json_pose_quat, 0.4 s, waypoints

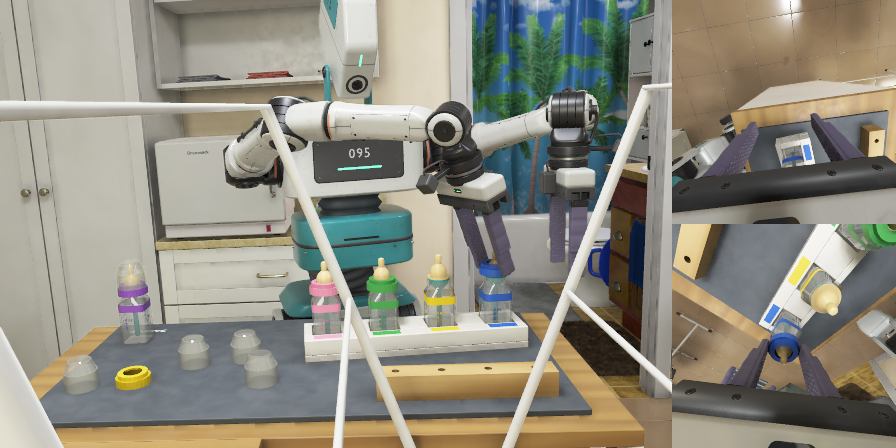R 511 135 1007, -9 34 -94, -97 -26 0, 52. L 535 260 1001, 0 0 -100, 96 -26 0, 90. Base. Camera 1483 -352 1285, -96 21 -18, 22 97 -5
{"right": {"position": [0.511, 0.135, 1.007], "rotation": [0.108, -0.780, 0.600, 0.140], "gripper": 0.052}, "left": {"position": [0.535, 0.260, 1.001], "rotation": [0.001, -0.795, -0.607, 0.000], "gripper": 0.090}, "base": [0.000, 0.000, 0.000]}

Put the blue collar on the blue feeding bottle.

{"right": {"position": [0.510, 0.136, 1.000], "rotation": [0.104, -0.784, 0.596, 0.141], "gripper": 0.049}}
